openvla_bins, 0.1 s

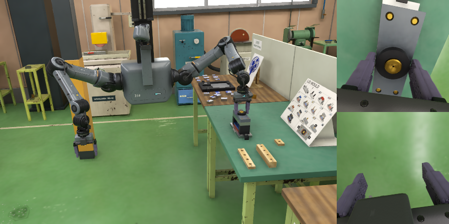R -469 241 1630, 4 93 36, -99 9 -11, 94. L 437 -1 1690, 5 93 36, -100 6 -4, 56. Base. Camera 1574, -4 -93 -36

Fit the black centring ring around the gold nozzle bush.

128 128 128 128 128 128 255 128 128 128 128 128 128 169 128 128 128
